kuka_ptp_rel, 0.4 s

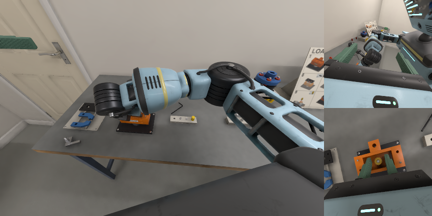R joints 117 4 -93 94 -120 98 110, 530 26 79, 50 -18 -85, -36 -93 -1, 36. L joints 80 42 -9 104 -47 80 -34, 439 198 374, -11 -99 -7, -99 11 -1, 110. Torso joints 402. Base. Head -14 47. Camera 193 -19 447, 66 -16 -73, -24 -97 0

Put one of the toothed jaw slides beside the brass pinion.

R: PTP_REL {A1 2.45, A2 4.60, A3 2.43, A4 5.00, A5 2.37, A6 1.11, A7 -3.10}
L: PTP_REL {A1 0.04, A2 -0.03, A3 -0.06, A4 0.02, A5 -0.04, A6 -0.04, A7 0.03}
